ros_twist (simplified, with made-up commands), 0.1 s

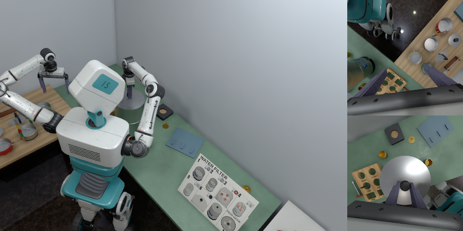R 498 -2 349, 0 0 -100, -86 -51 0, 33. L 301 386 406, 0 0 -100, -32 95 0, 128. Base. Camera -756 -521 1586, 69 11 -72, 28 -95 11

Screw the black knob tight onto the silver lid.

right_twist: {linear: {x: 0.000, y: 0.000, z: 0.000}, angular: {x: -0.03, y: 0.00, z: -0.35}}
right_gripper: {position: 0.024}
left_twist: {linear: {x: 0.000, y: 0.000, z: 0.000}, angular: {x: 0.00, y: 0.00, z: 0.00}}
left_gripper: {position: 0.128}
cmd_vel: {linear: {x: 0.000, y: 0.000}, angular: {z: 0.00}}
